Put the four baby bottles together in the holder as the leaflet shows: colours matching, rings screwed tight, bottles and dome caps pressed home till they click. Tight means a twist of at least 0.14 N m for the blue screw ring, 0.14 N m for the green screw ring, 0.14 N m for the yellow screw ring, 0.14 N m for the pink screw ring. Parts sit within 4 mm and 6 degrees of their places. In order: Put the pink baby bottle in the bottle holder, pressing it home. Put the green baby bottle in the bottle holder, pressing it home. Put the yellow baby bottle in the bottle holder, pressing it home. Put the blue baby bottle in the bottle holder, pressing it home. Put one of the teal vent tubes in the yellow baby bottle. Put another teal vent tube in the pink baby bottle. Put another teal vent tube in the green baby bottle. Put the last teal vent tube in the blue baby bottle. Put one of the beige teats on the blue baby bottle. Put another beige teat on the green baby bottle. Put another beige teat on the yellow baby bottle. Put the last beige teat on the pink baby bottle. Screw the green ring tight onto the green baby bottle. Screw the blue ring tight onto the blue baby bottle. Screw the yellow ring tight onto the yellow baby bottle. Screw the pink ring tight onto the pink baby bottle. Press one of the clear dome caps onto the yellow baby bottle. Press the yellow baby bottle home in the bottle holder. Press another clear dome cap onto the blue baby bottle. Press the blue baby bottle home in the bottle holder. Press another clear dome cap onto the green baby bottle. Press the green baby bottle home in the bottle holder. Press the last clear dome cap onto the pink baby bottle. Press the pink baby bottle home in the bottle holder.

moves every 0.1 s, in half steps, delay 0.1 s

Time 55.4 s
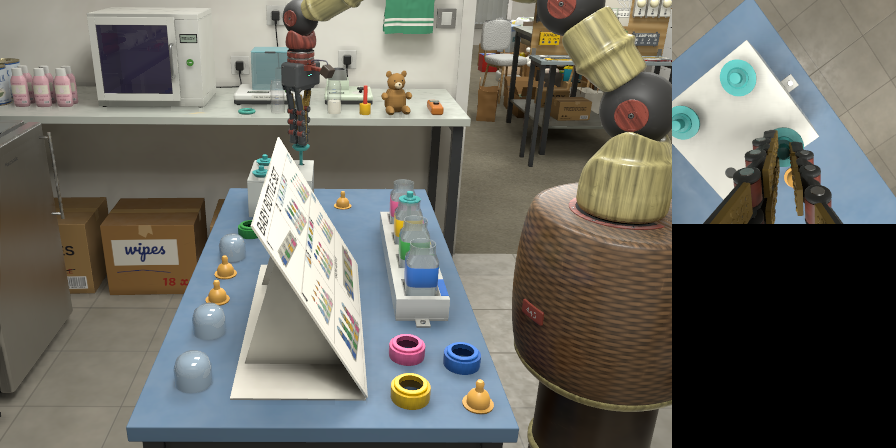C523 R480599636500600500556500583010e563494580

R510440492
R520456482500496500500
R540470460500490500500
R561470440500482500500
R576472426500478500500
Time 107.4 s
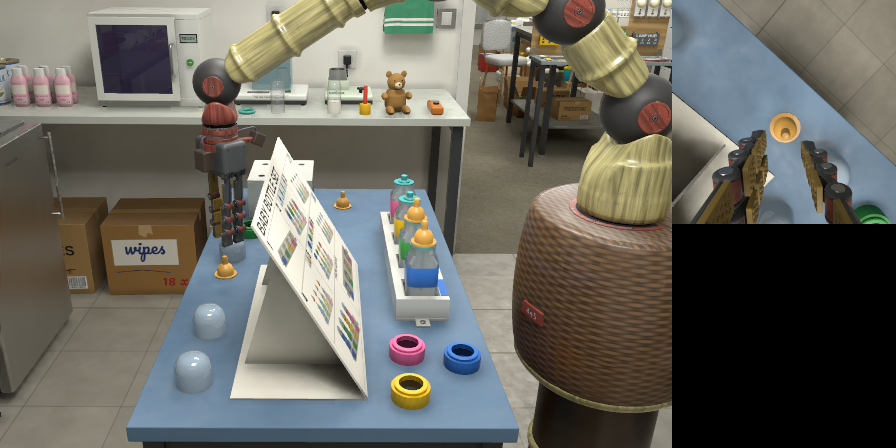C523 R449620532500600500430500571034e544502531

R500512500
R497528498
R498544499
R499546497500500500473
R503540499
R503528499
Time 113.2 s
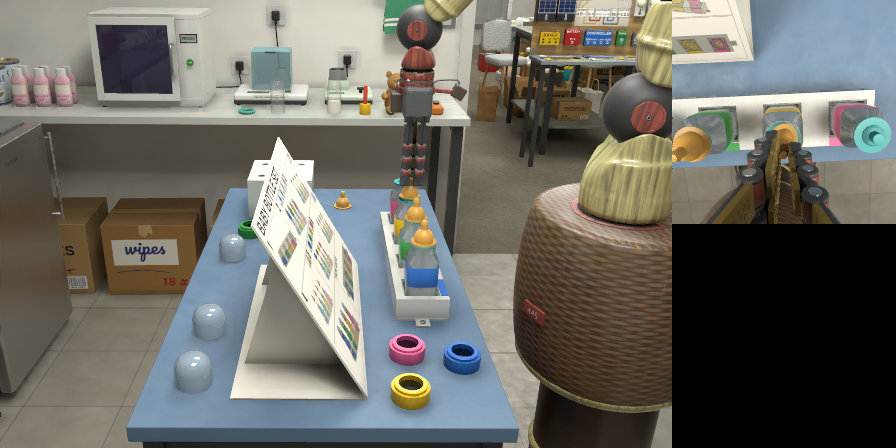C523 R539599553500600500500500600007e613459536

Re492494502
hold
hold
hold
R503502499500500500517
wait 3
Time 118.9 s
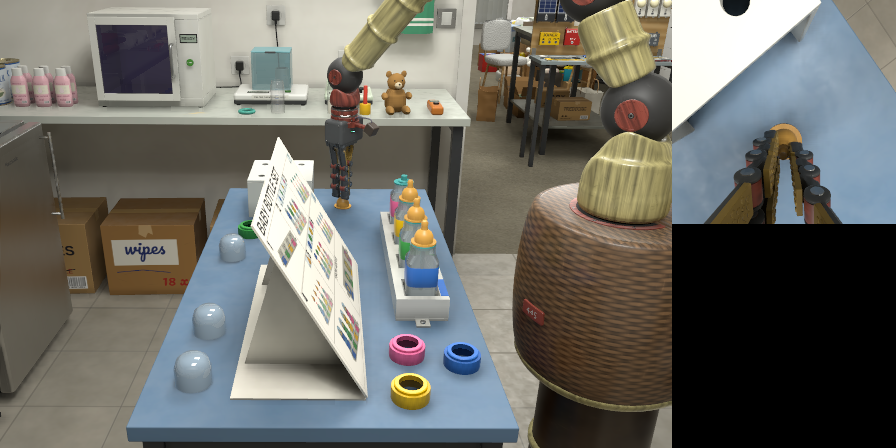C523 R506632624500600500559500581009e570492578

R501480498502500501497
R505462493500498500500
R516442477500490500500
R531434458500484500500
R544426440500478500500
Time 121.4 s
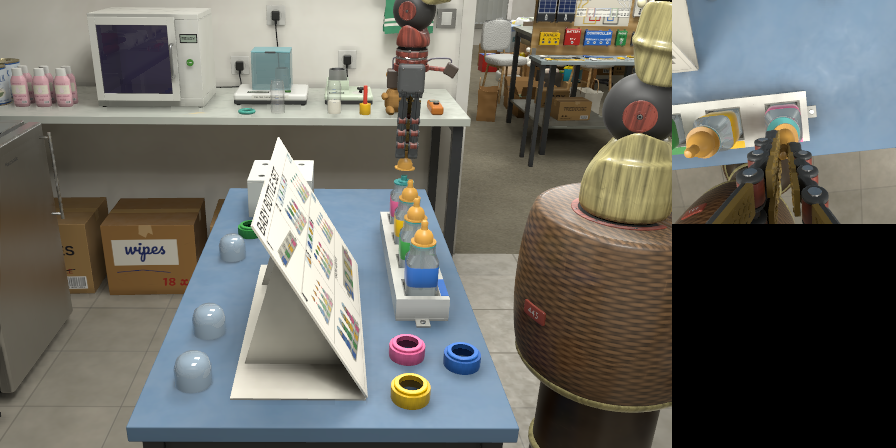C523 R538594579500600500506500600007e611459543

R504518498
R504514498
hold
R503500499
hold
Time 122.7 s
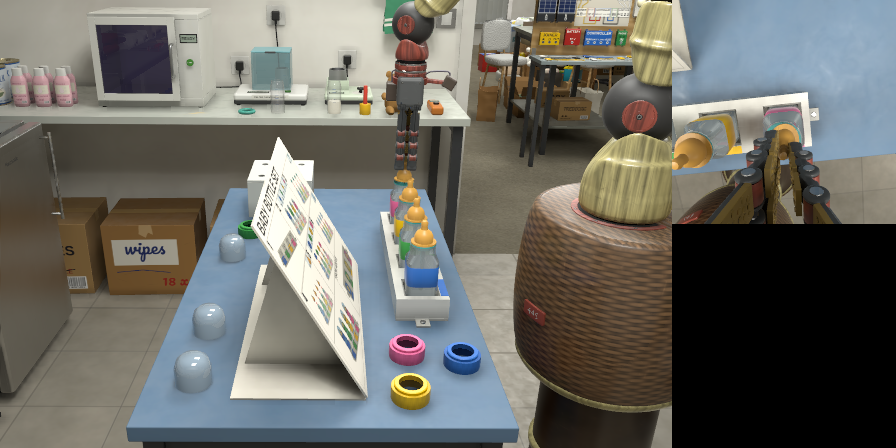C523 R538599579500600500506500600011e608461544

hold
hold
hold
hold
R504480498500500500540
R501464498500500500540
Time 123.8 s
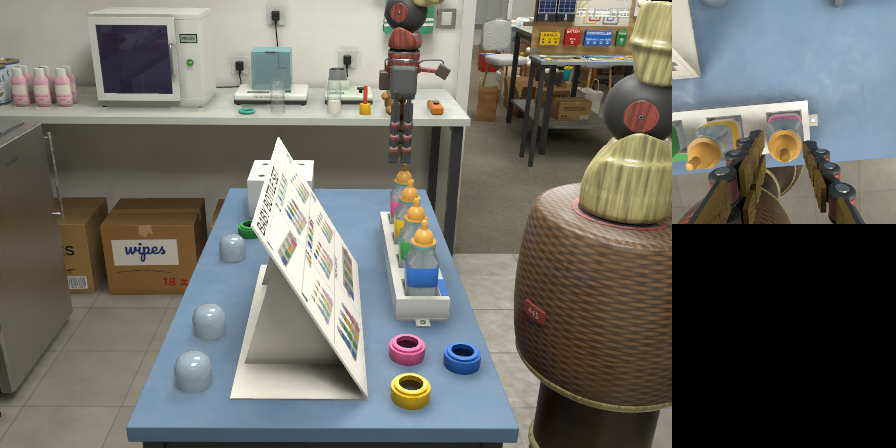C523 R533594578500600500503500600042e607460544

R391528502500482500500
R392530501501480503500
R392530501501480503500
R392532501501480503500
R391534502501482503500
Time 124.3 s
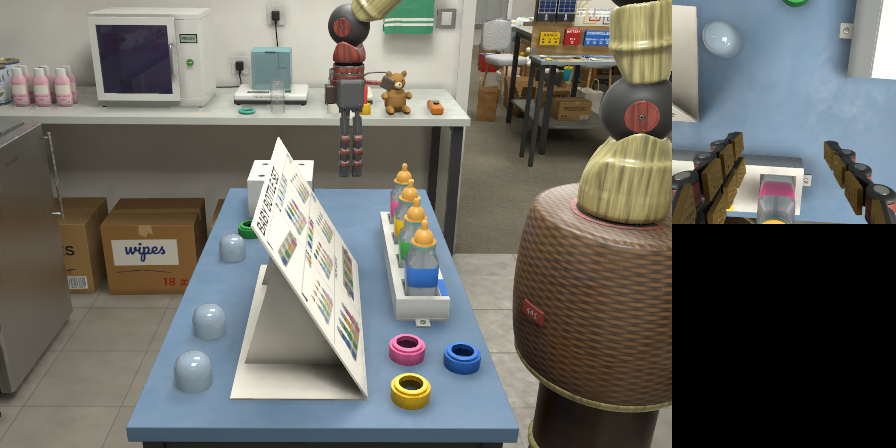C523 R505601579501600500486500599078e584470550

R391536502501480503500
R392534501501480503500
R392536501501480503500
R395538500499482504500
R400538501499482504500
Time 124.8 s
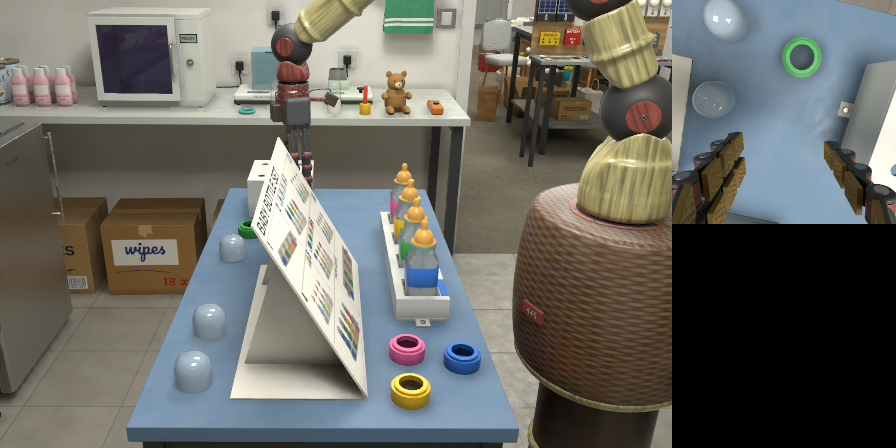C523 R477611580502600500470501595078e562486554

R411536502501484503500
R434532500501488503500
R458526500501492503500
R483514500
hold
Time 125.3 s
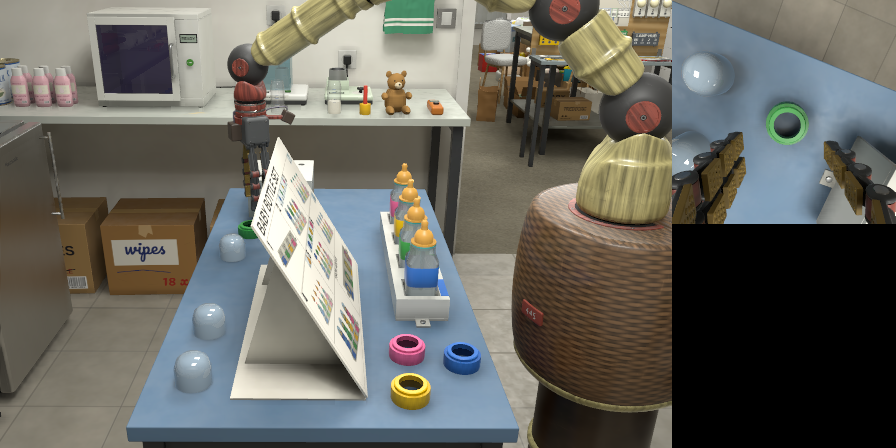C523 R457621580502600499459501591078e547502556

hold
hold
hold
R497516498
R492538497
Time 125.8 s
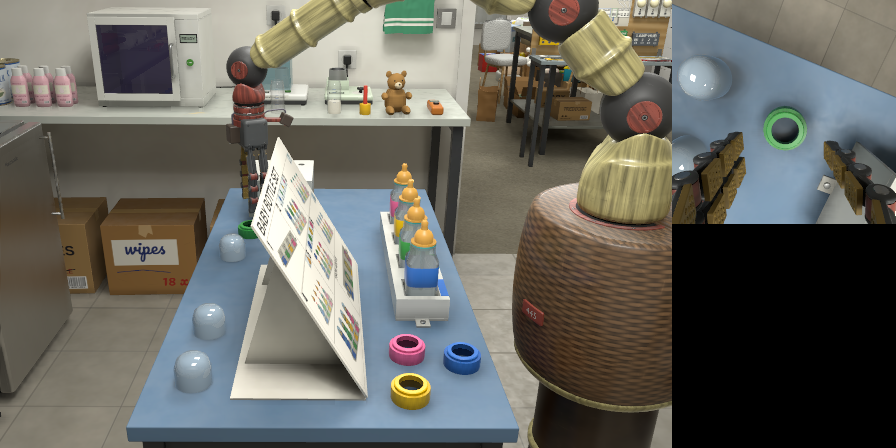C523 R457621580500600500458500591078e546503556

R495560497
R496562499502500501464
R503552499
R503534499
R506516499
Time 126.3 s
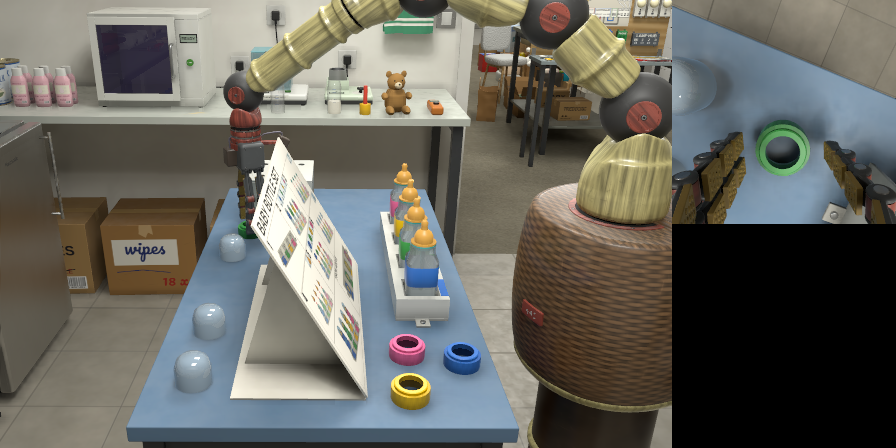C523 R455635580501600500458500591077e542511556

hold
hold
hold
hold
hold
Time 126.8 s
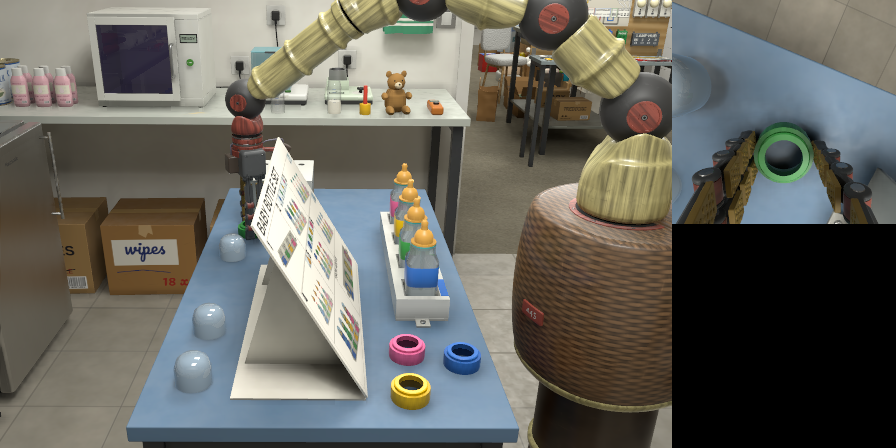C523 R455637580500600500458500591055e542512557

hold
hold
hold
R502494497
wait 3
R506480499
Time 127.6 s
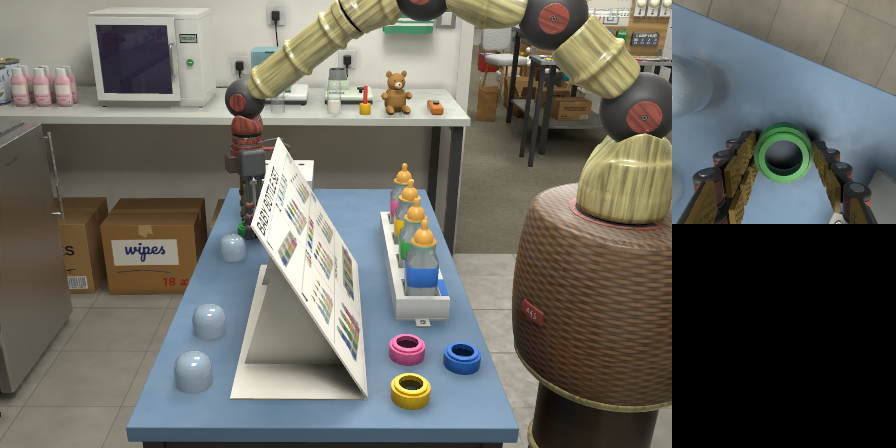C523 R455637580500600500458500591054e542512556

R510466500500498500500
R530450499499490502500
R557448496500482500500
R582442491500474500500
R598438485501466498500
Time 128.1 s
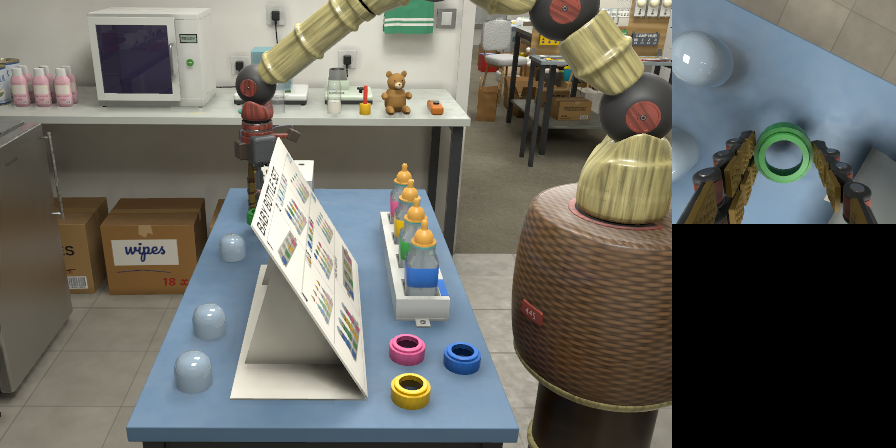C523 R462628580499600500451499587054e547504556

R606438481499462497500
R606440477499462497500
R604442470499462497500
R603442464499462497500
R600440458499462497500
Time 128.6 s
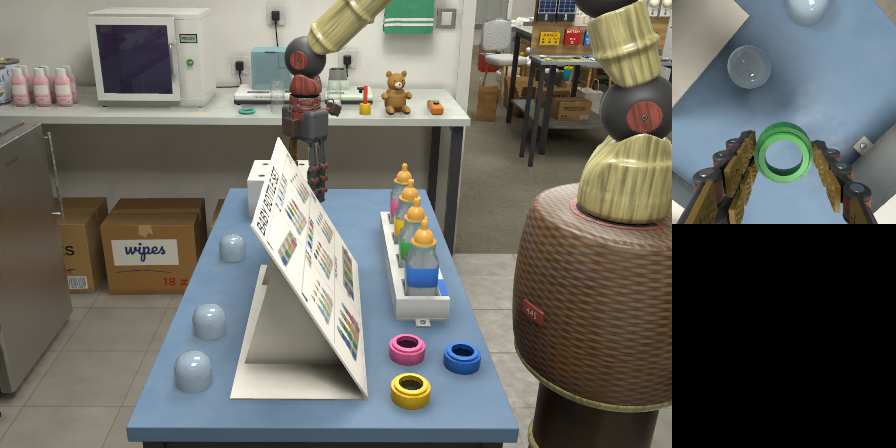C523 R488614574499600500426499567054e566483551

R597440451499462497500
R595440444499462497500
R591440439499462497500
R586440436499460497500
R583440429499460497500
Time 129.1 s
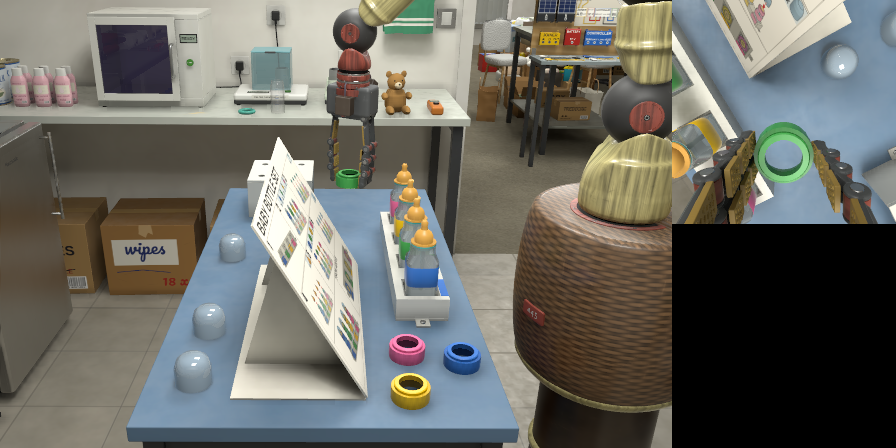C523 R511600561499600500408499540054e589467543

R580444424499462497500
R575446416499462497500
R572452411498462496500
R568460406497462498500
R561480406497462498500
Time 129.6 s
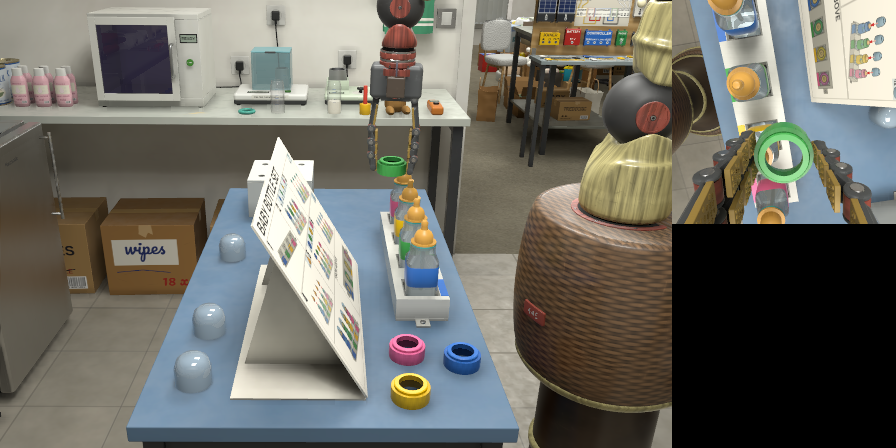C523 R530588542500600501400500508054e612458534

R552500412498466499500
R535522439498476499500
R517530468498486499500
R504522491497494498500
hold
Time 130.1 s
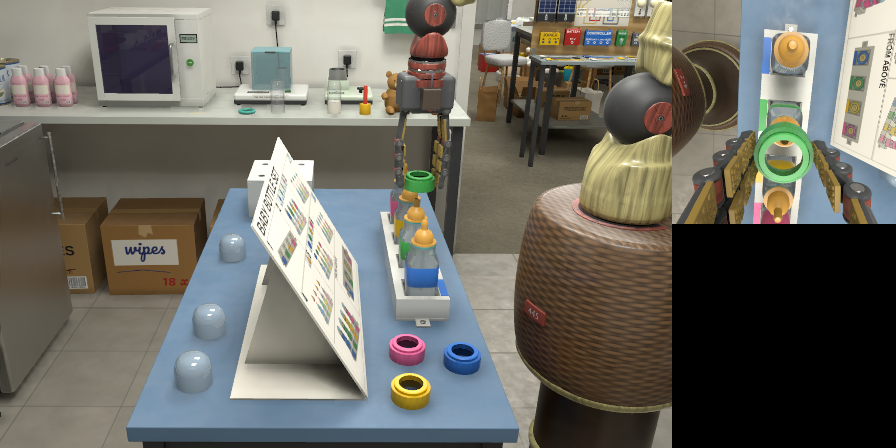C523 R539591526500600501401500486054e621457530

R502498501
hold
hold
R502498501
hold
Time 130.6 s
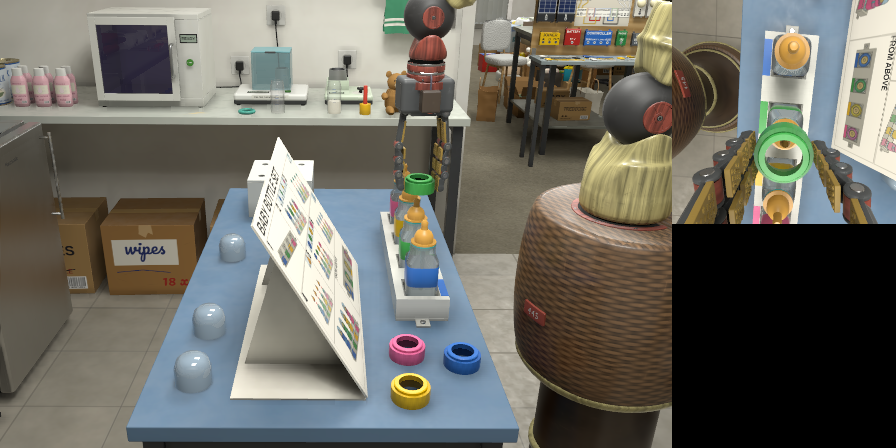C523 R539591526500600500401500486054e620457530

R499500504
hold
hold
R502498501
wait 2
R501514503
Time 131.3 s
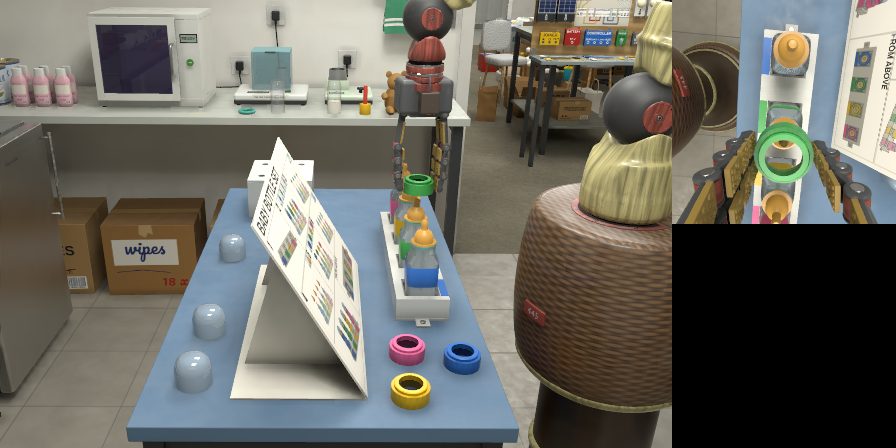C523 R539592526500600500401500486054e620457530

R502532504
R502550504
R501554503
R503546502
R503530502
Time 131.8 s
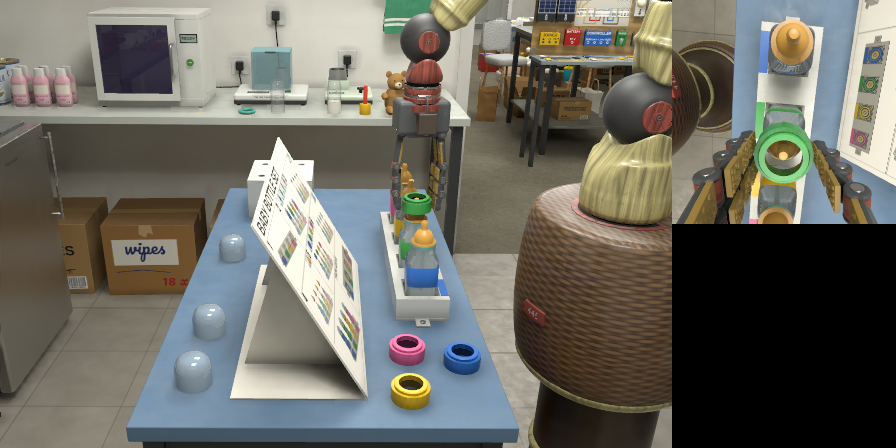C523 R538602527501600500401501486054e613459530

R502516501
R502512501
R502510501
R502510501
hold
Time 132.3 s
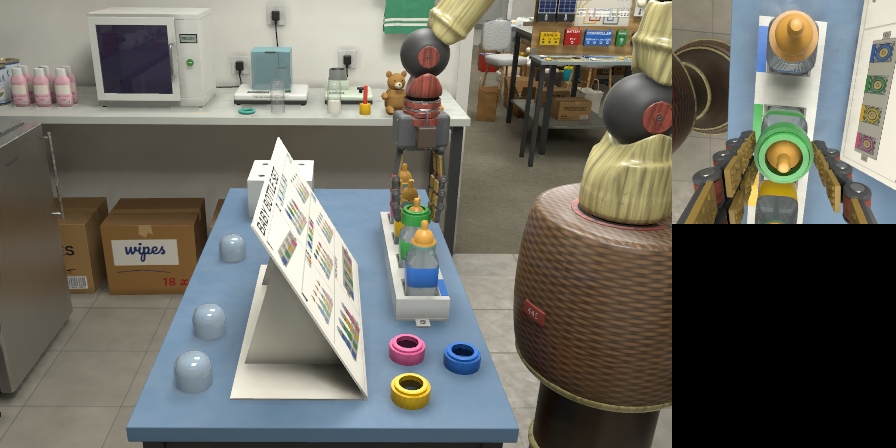C523 R538607527501600499401500486054e609461530

hold
R502502501502524501500
R502502501502554501500
R503504502500584500500
R503504502500604500500
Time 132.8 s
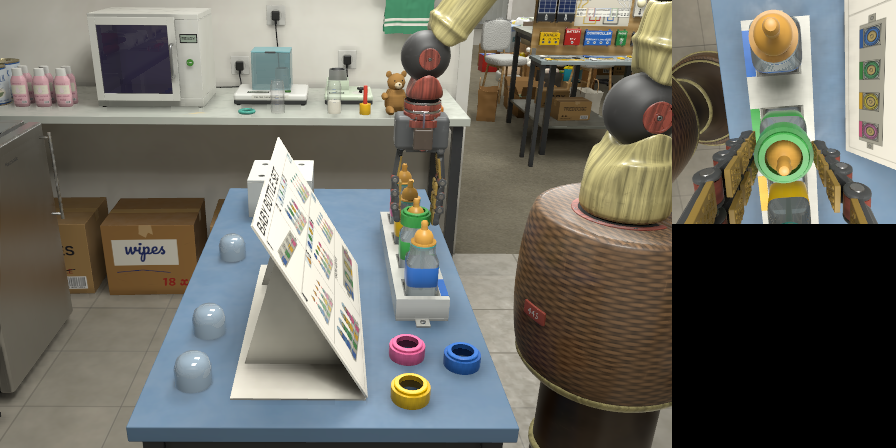C523 R538607527500600500400500509054e609461530

R503504502500616500500
R504504501500618500500
R504504501499618502500
R503504499500618500500
R503504499500618500500
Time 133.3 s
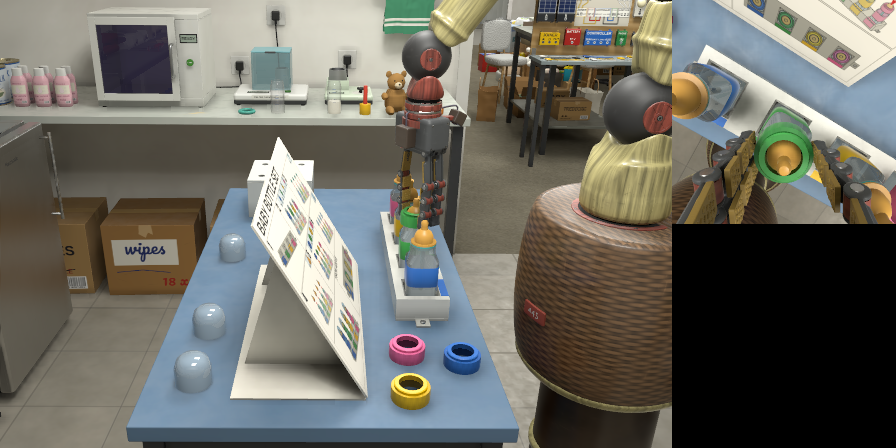C523 R539607527500600500452500588054e609461530

R503504499500618500500
R503504499499618502500
R503504499499620502500
R502504501497620501500
R502504501497618501500
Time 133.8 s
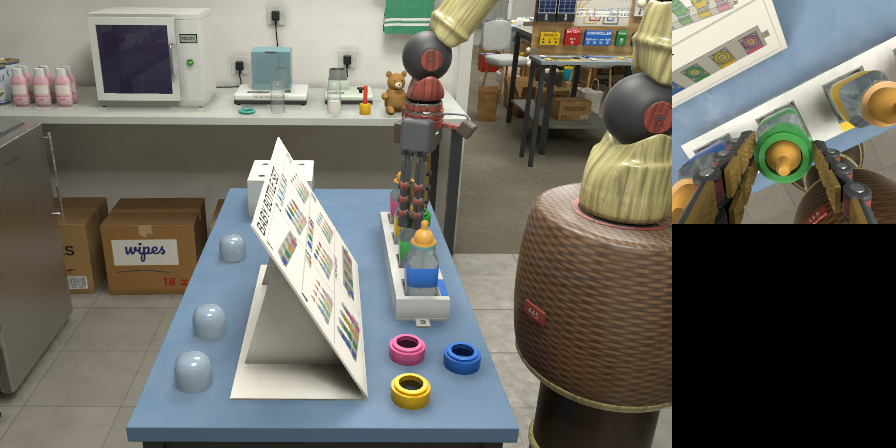C523 R539608526500600501550499587054e609461530

R502504501499618502500
R501504498500618500500
R500504500499618502500
R502504501499618502500
R502504501499618502500
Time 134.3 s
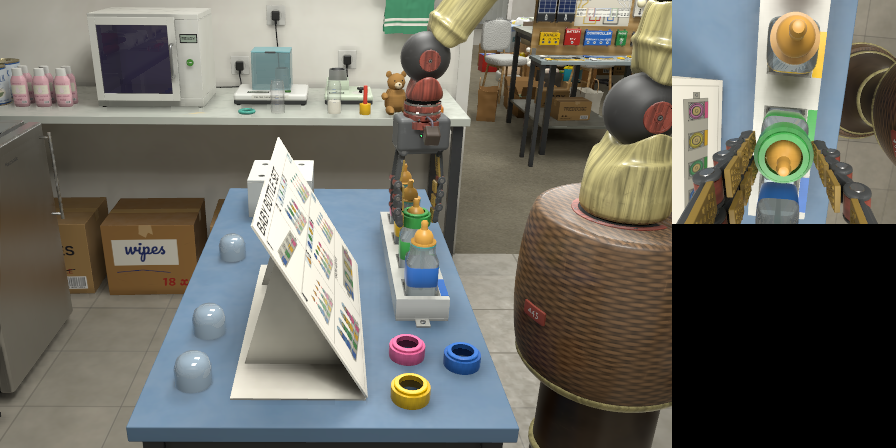C523 R538608526500600501600500504054e608461530

R502504501499618502500
R501504503499620502500
R501504503499614502513
R502504501499584502500
R502504501499548502500
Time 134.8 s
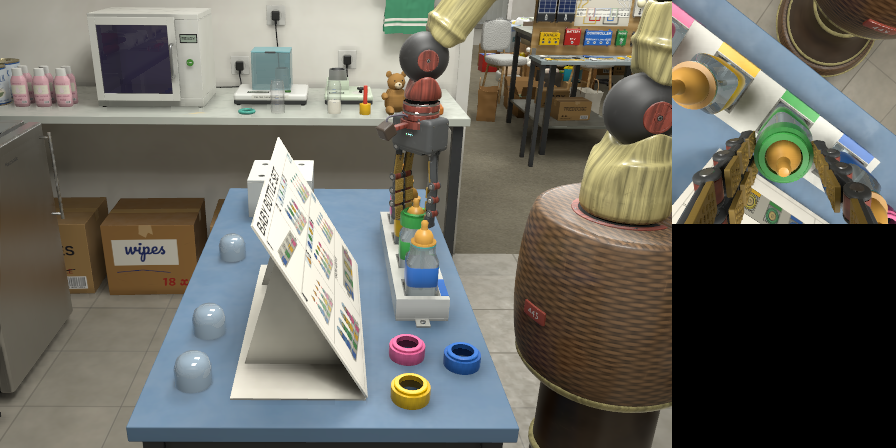C523 R538608526501600500558500419054e608461530

R502502501499520502500
hold
hold
R503494502500498500500
R503494502500486500500
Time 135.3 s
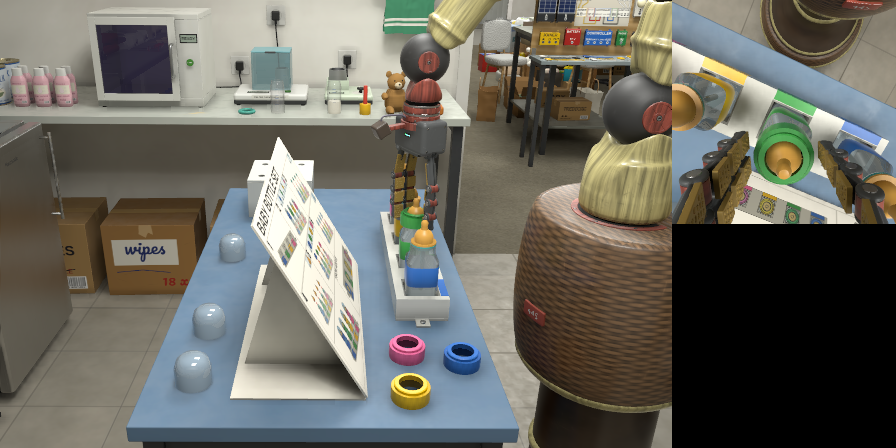C523 R538608526500600500546500411068e608461530

R503492502500472500500
R503494502502454501500
R502496501502440501500
R502498501500416500500
R502498501500396500500
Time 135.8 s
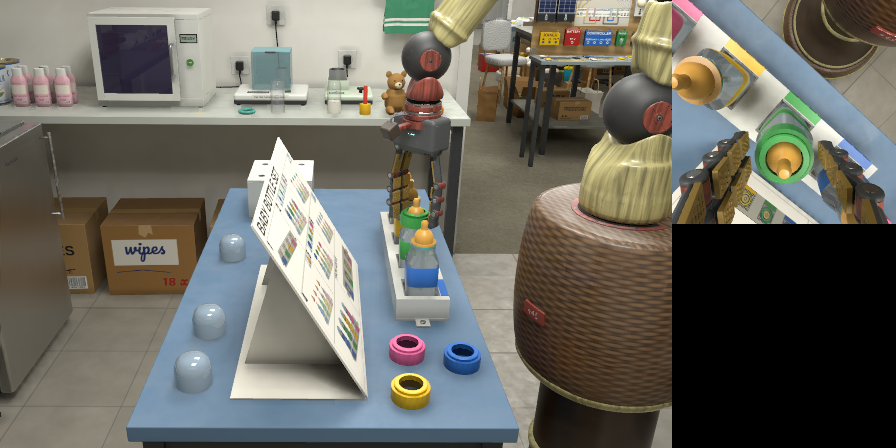C523 R538608526500600500574500433068e609461530

R502498501500384500500
R502498501500382500500
R502496501500382500500
R502496501500382500500
R502496501500382500500
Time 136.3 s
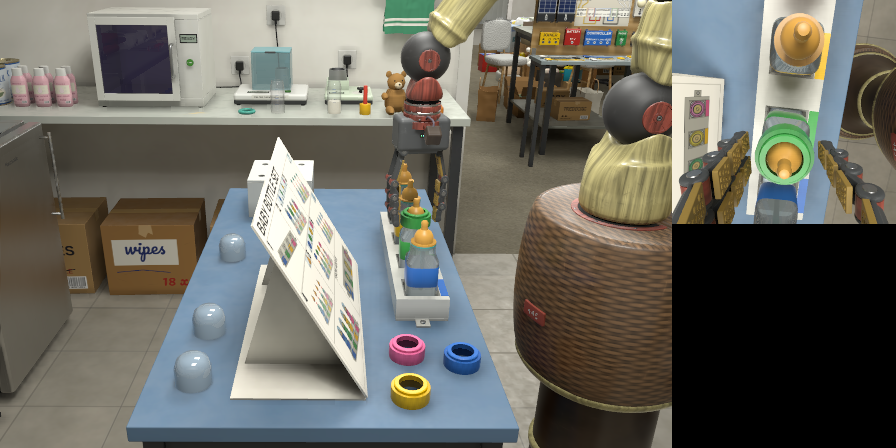C523 R538608526500600500596500526068e608461530

R502498501502382501500
R502498501502382501500
R503498502500382500500
R503498502500382500500
R502498501500382500500
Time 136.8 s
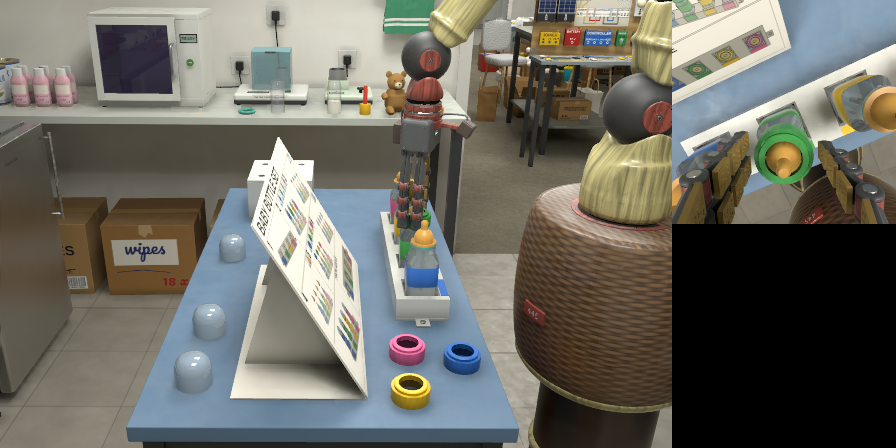C523 R538608526500600500527500596068e608461530

R502498501502382501500
R502496501502382501500
R502496501500382500500
R502496501500382500500
R502498501500382500500
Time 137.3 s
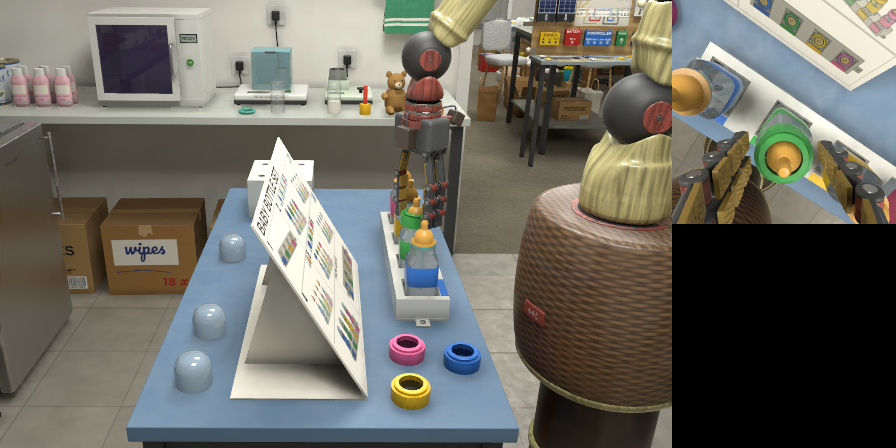C523 R538608526500600500432500573068e609461530

R502498501502382501500
R502498501502382501500
R502498501500382500500
R503498499500382500500
R502496501500388500474
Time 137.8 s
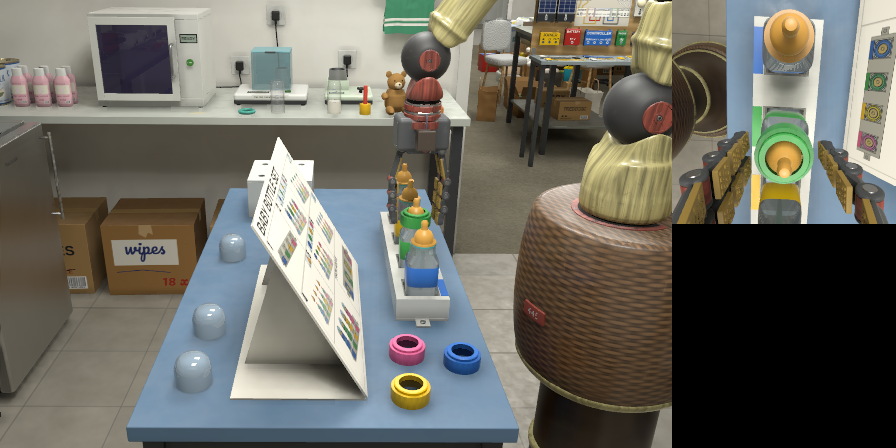C523 R538608526500600500402500480068e608461530

R502496501500418500500
R502496501500452500500
R502498501500480500500
hold
hold
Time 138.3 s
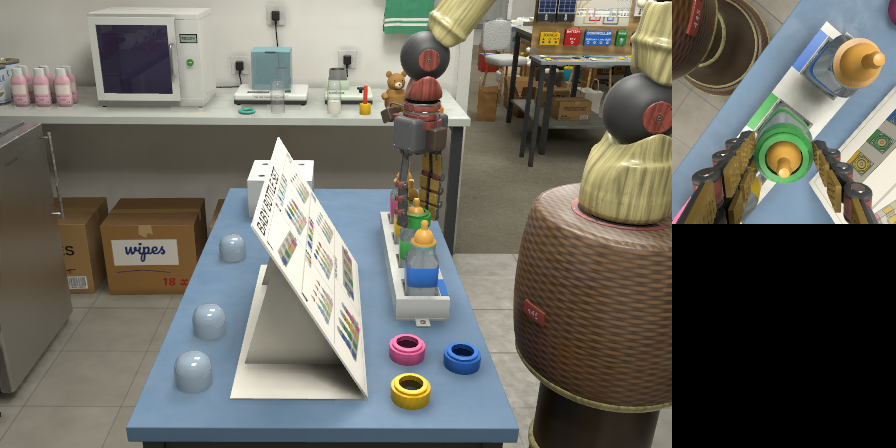C523 R538608526500600500425500434055e608461530

R502500501500526500500
R502500501500554500500
R502500501500582500500
R502502501500600500500
R502502501500610500500
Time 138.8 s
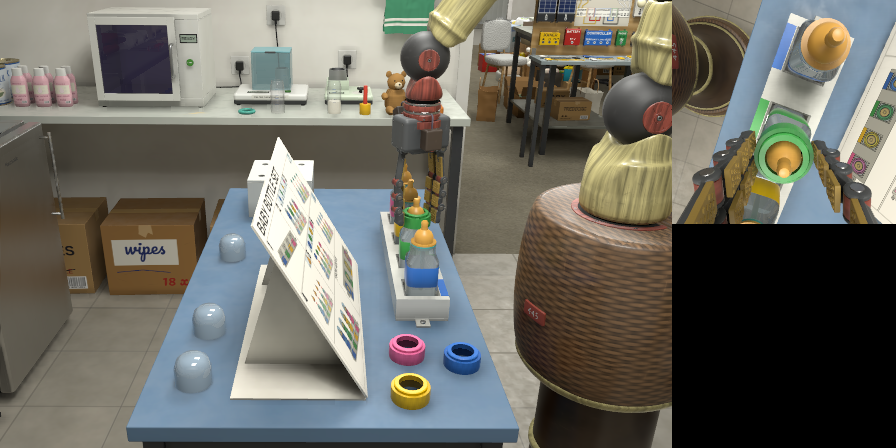C523 R538608526500600500405500469054e608461530

R502502501500610500500
R502502501500610500500
R502502501499612502500
R502502501499612502500
R502502501500612500500
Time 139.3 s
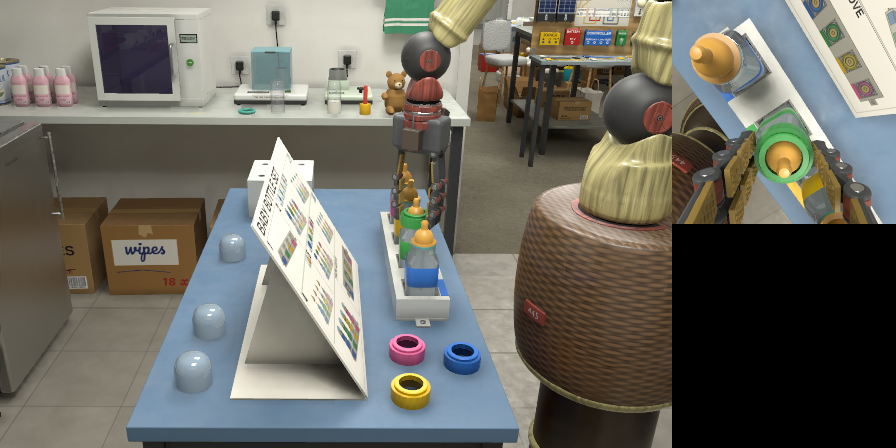C523 R539608526500600500419500559054e608461530

R502502501500612500500
R502502501499612502500
R502502501499610502500
R502502501500610500500
R502502501500612500500
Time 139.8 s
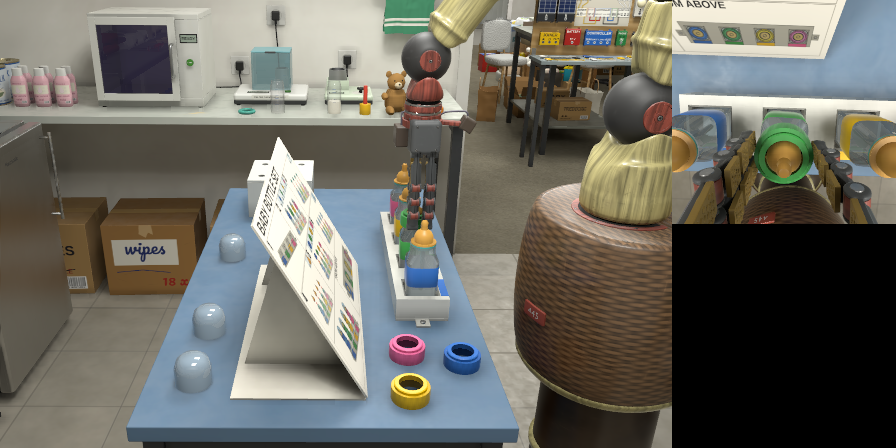C523 R539608526500600500501500600054e608461530

R502502501499612502500
R502502501499612502500
R501502503500612500500
R501502503500612500500
R501502503499612502500
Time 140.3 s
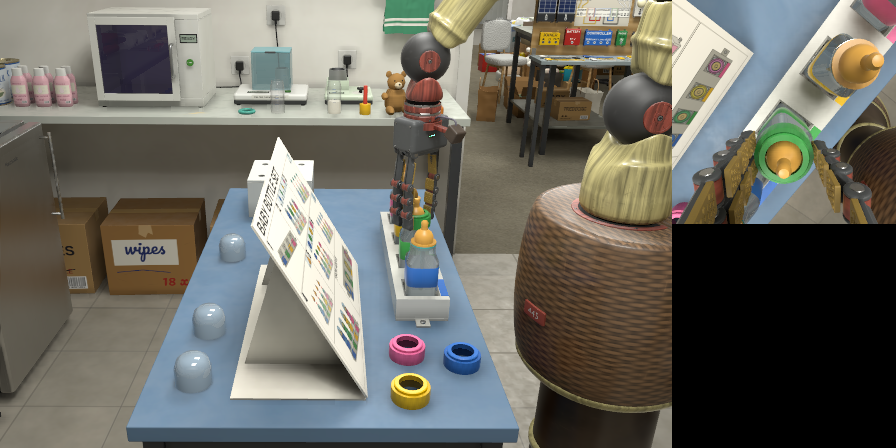C523 R538608526501600500582499557054e608461530

R502502501499612502500
R502502501499610502500
R502502501500610500500
R502502501499606502513
R502502501499580502500
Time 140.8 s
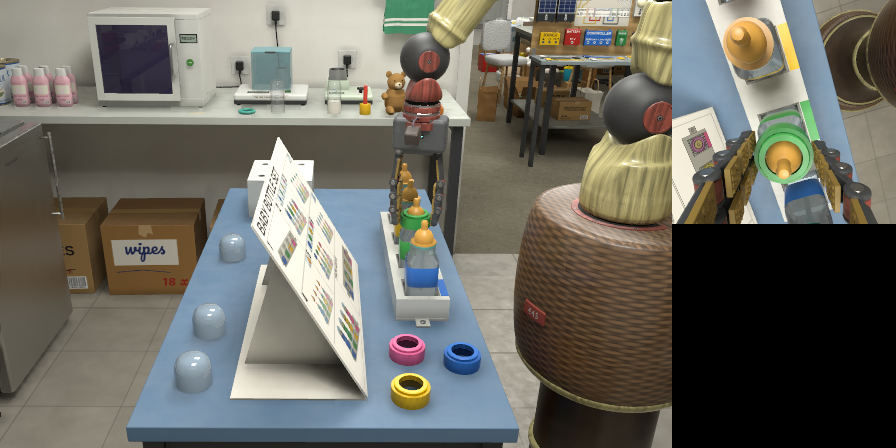C523 R538608526501600500594499466054e607461530

R502502501499548502500
R502502501500520500500
hold
R503496502
hold
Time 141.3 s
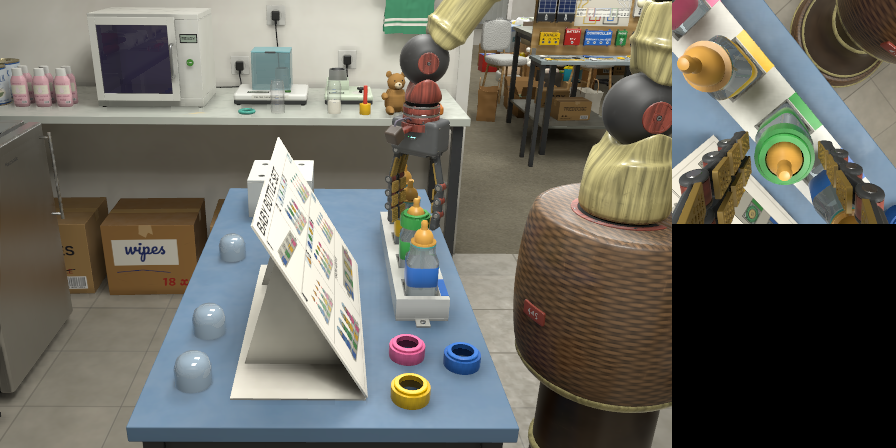C523 R538609526501600500580500440068e607461530

R502494501500488500500
R502494501500472500500
R502496501500454500500
R502498501500438500500
R502498501500418500500
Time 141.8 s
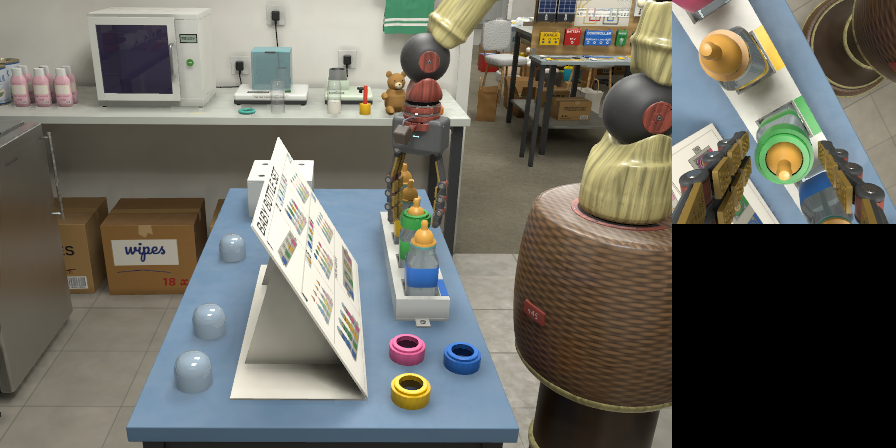C523 R538608526500600500591500459068e608461530

R502496501500400500500
R502496501500392500500
R502498501500388500500
R502498501500388500500
R502498501500388500500
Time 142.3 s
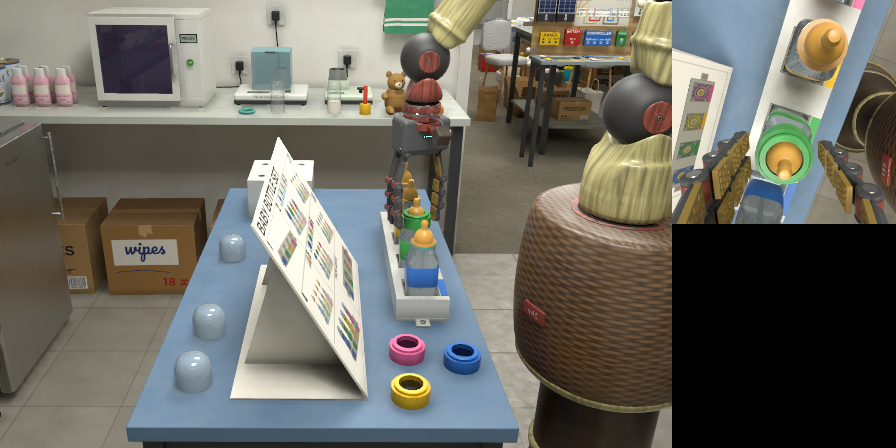C523 R538608526500600500589500545068e608461530

R502496501500388500500
R503498502500388500500
R502498501500388500500
R502498501500388500500
R502496501500388500500
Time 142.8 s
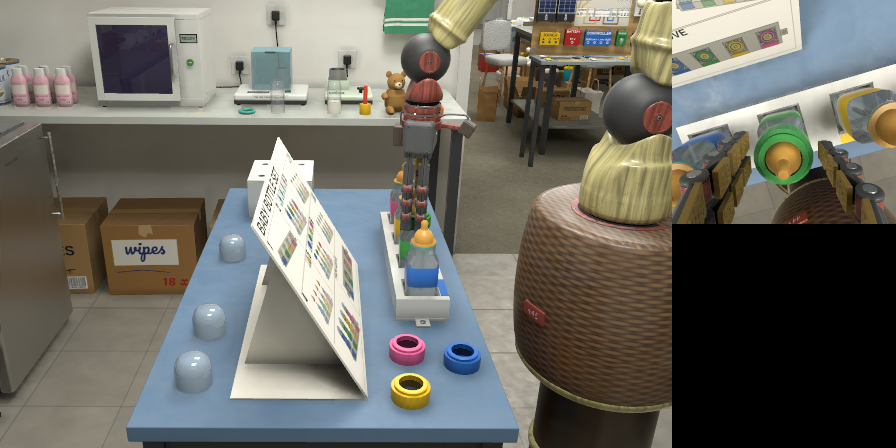C523 R538608526500600500514500599068e608461530

R502498501500388500500
R502498501500390500500
R502498501500390500500
R502496501500388500500
R502496501499388502500
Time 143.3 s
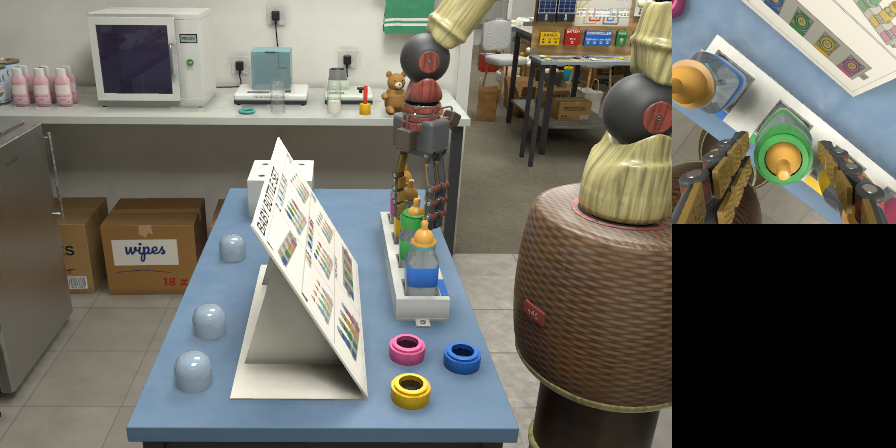C523 R538608526501600500426500567068e607461530

R502498501499388502500
R502498501502388501500
R502498501502388501500
R502496501500388500500
R502498501500388500500
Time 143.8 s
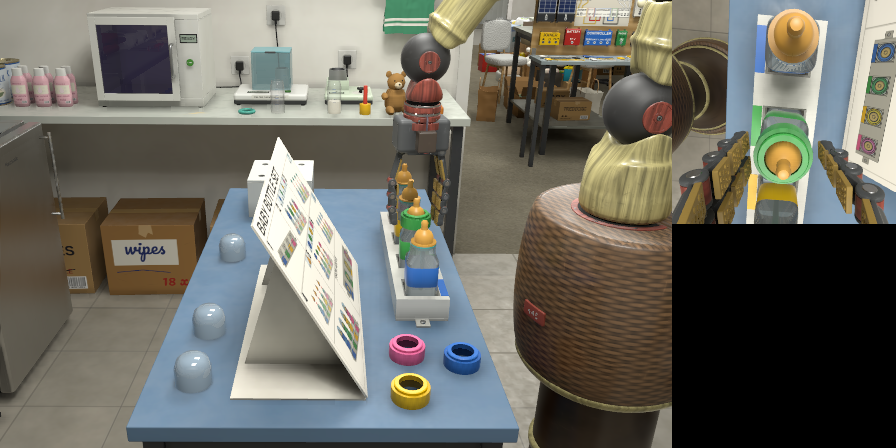C523 R538608526500600500403500477068e608461530

R502498501500388500500
R503498499500388500500
R503496499500394500474
R502496501500422500500
R503498502500454500500
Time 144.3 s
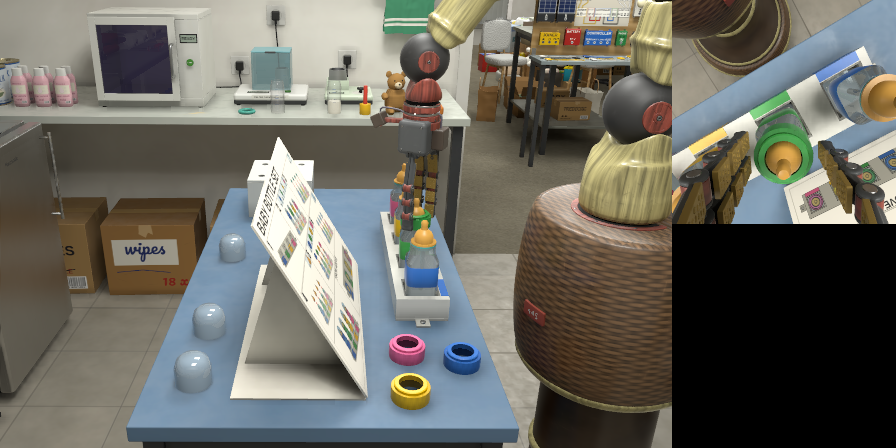C523 R538608526501600500462500408068e607461530

R502498501499482502500
hold
hold
R502496501500500500500
hold
